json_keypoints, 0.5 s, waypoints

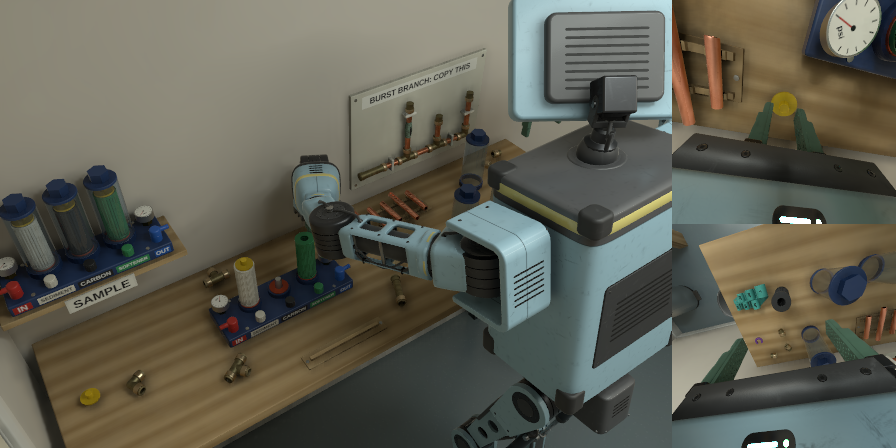R 402 -331 270, 0 1 -100, 0 100 1, 110. L 589 271 53, 0 1 -100, 0 100 1, 30. Base. Camera -504 876 1190, 64 -39 -67, -54 -84 -2
{"right": {"points": [402.4, -332.4, 390.2, 401.9, -396.5, 269.6, 402.3, -266.5, 270.7]}, "left": {"points": [588.5, 269.4, 172.9, 588.9, 296.4, 53.2, 588.7, 246.0, 52.5]}, "base": [0.0, 0.0, 0.000]}

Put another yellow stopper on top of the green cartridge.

{"right": {"points": [402.6, -332.1, 389.6, 402.0, -396.2, 269.1, 402.3, -266.2, 270.1]}, "left": {"points": [591.5, 270.6, 146.4, 591.9, 297.5, 26.8, 591.7, 247.1, 26.1]}, "base": [0.0, -0.1, 0.000]}
